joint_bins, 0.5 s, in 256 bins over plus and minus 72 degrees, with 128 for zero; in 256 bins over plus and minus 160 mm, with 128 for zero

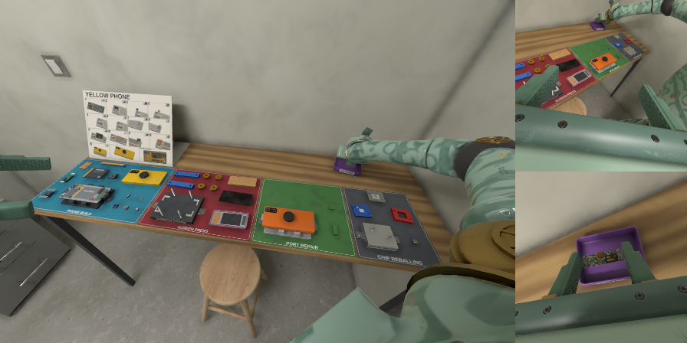R joints 64 74 -88 72 47 -49 -80, 493 -696 66, 44 -58 -68, -79 -61 1, 55. L joints 64 52 -38 105 -80 83 -62, 453 142 372, 1 -92 -39, -99 -5 9, 110. Torso joints 377. Base. Camera 125 -42 568, 65 -37 -67, -50 -87 0

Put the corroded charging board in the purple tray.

134 123 118 108 138 150 103 105 128 128 128 128 128 128 128 255 127 128 128 128
